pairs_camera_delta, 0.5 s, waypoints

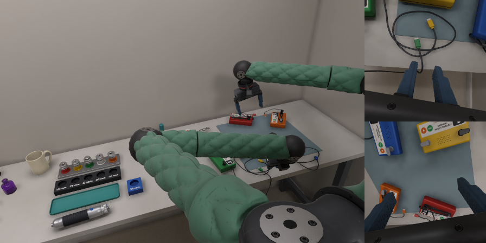R 333 -63 1243, 30 79 53, -94 35 0, 101. L 384 187 1072, 1 46 89, 99 -14 7, 26. Camera 845, -8 -84 -54

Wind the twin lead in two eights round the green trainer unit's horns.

R: position x=+0 y=+0 z=+1 | L: position x=+0 y=+39 z=+49 rotation rx=-0.5 ry=-2.7 rz=-1.7
